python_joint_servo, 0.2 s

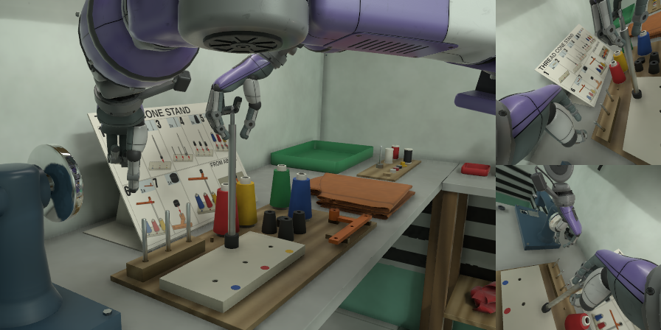R joints 127 18 -93 101 71 -63 50, 509 95 248, 1 -2 -100, 77 64 0, 18, tips 15 30 124, 24 63 125, 6 64 125, -10 40 65. L joints 128 62 -108 90 105 -45 -18, 576 272 184, 0 0 -100, -77 64 0, 10, tips 15 -29 124, 15 -64 125, 6 -43 75, -10 -40 66. Torso joints 417. Base. Camera 41 734 360, 55 -81 -21, -82 -57 1
right.servo_j([2.209, 0.314, -1.624, 1.759, 1.234, -1.103, 0.869])
right.gripper.move(0.018)
right.move_thumb(0.015, 0.030, 0.124)
right.move_index(0.024, 0.063, 0.125)
right.move_middle(0.006, 0.064, 0.125)
right.move_ring(-0.010, 0.040, 0.065)
left.servo_j([2.226, 1.078, -1.889, 1.573, 1.839, -0.788, -0.309])
left.gripper.move(0.010)
left.move_thumb(0.015, -0.029, 0.124)
left.move_index(0.015, -0.064, 0.125)
left.move_middle(0.006, -0.043, 0.075)
left.move_ring(-0.010, -0.040, 0.066)
torso.move(0.417)
base.move(0.000, 0.000, 0.000)

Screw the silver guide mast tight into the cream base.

right.servo_j([2.131, 0.348, -1.545, 1.630, 1.526, -0.993, 0.203])
right.move_thumb(0.014, 0.031, 0.124)
right.move_index(0.023, 0.063, 0.125)
left.move_thumb(0.014, -0.029, 0.124)
left.move_index(0.015, -0.064, 0.126)
